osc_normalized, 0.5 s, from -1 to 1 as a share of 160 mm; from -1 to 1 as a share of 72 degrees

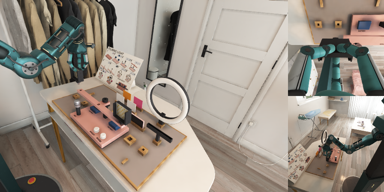R 200 480 260, -3 -1 -100, 55 -84 -1, 13, tips 0 -11 149, 10 6 150, -18 11 153. Base. Camera 739 -209 595, -18 84 -51, 96 27 11

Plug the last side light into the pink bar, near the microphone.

[0.209, -0.154, -0.046, -0.011, -0.004, 0.000, 1.00, 0.000, 0.000, 0.000, 0.000, 0.000, 0.000, 0.000, 0.000, 0.000, 0.000, 0.000, 0.000]
